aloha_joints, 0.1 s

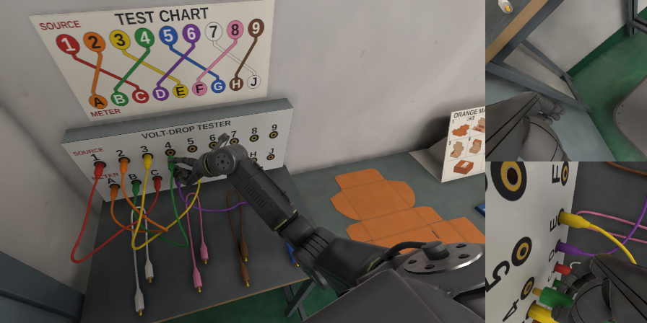R joints 23 11 -17 91 47 -61 149, 614 -48 1080, 67 74 7, 1 8 -100, 14, tips 13 27 104, 20 53 105, 6 53 104, -9 36 47, -18 35 43. L joints -52 5 0 115 0 -46 0, 124 223 792, -34 6 -94, -94 4 34, 81, tips 13 10 103, 18 -89 104, 3 -90 105, -11 -90 102, -24 -88 86. Torso joints 903. Base. Head -26 47. Camera 123 -34 1573, 61 -30 -73, -43 -90 0
[-0.907, 0.084, -0.001, 2.000, 0.002, -0.796, 0.006, 1.00, 0.013, 0.010, 0.103, 0.018, -0.089, 0.104, 0.003, -0.090, 0.105, -0.011, -0.090, 0.102, -0.024, -0.088, 0.086, 0.399, 0.187, -0.304, 1.590, 0.828, -1.057, 2.600, 0.17, 0.013, 0.027, 0.104, 0.020, 0.053, 0.105, 0.006, 0.053, 0.104, -0.009, 0.036, 0.047, -0.018, 0.035, 0.043, 0.903, 0.000, 0.000, 0.000, -0.449, 0.820]

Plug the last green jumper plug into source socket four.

[-0.907, 0.084, -0.001, 2.000, 0.002, -0.796, 0.006, 1.00, 0.013, 0.010, 0.103, 0.018, -0.089, 0.104, 0.003, -0.090, 0.105, -0.011, -0.090, 0.102, -0.024, -0.088, 0.086, 0.422, 0.184, -0.302, 1.554, 0.840, -1.054, 2.583, 0.01, 0.016, 0.051, 0.094, 0.018, 0.040, 0.100, 0.005, 0.042, 0.099, -0.009, 0.036, 0.047, -0.018, 0.034, 0.043, 0.903, 0.000, 0.000, 0.000, -0.448, 0.820]
